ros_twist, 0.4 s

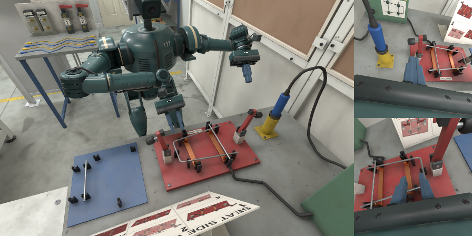R 511 -48 118, 78 0 -62, -9 -99 -12, 26. L 473 283 234, 80 -20 -57, -24 -97 0, 0. Base. Camera 940 -232 635, -65 28 -70, 39 92 0

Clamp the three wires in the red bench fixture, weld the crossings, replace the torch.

right_twist: {linear: {x: -0.019, y: -0.226, z: -0.007}, angular: {x: -0.05, y: 0.00, z: -0.01}}
right_gripper: {position: 0.026}
left_twist: {linear: {x: 0.000, y: 0.000, z: 0.000}, angular: {x: 0.00, y: 0.00, z: 0.00}}
left_gripper: {position: 0.001}
cmd_vel: {linear: {x: 0.000, y: 0.000}, angular: {z: 0.000}}
